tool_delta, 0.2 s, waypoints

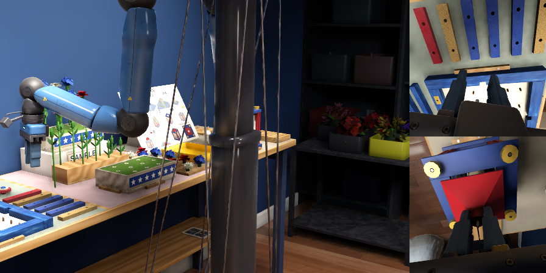R 156 324 2504, 8 99 14, -82 -1 58, 19. L -530 430 1660, -6 100 1, 59 4 -81, 33. Base. Camera 1425, 0 21 98, 100 0 0

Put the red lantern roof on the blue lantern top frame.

R504502525500500499493 L500500500 B500500500
